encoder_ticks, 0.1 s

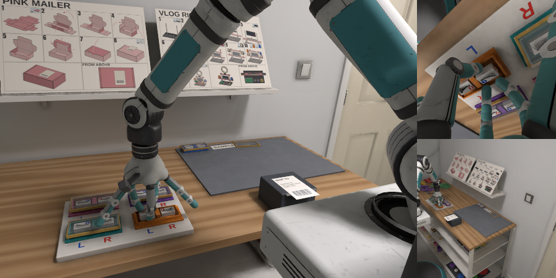R joints -42 34 105 0 41 41, 448 353 47, 0 0 -100, 100 1 0, 31, tips 0 -23 146, 112 -37 129, 14 19 147, -14 19 146, -111 -36 130. Torso joints 701. Base. Camera -149 446 453, 87 -36 -34, -37 -93 4
1568,2433,3246,2049,2514,2520,31,0,-23,146,112,-37,129,14,19,147,-14,19,146,-111,-36,130,701,0,0,2048

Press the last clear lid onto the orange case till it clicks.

1568,2433,3247,2050,2511,2522,32,0,-25,146,112,-36,130,15,20,147,-14,20,146,-112,-37,129,701,0,0,2048
